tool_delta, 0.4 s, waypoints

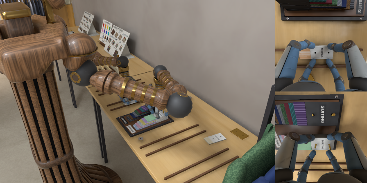R 102 866 1252, -1 100 0, 95 1 -30, 67, tips 0 -43 178, 44 -3 178, -3 44 178, -44 3 178. L -90 901 1470, 14 95 -28, -31 -23 -92, 67, tips 0 43 178, 44 3 178, -3 -44 178, -43 -4 178. Base. Camera 928, -2 49 87, 100 4 0

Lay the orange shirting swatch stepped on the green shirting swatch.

R500500492500500500513t500490501i509503501m503509501r491497501 L501501495500500500485t500495499i492497498m503508498r508503498 B500500500
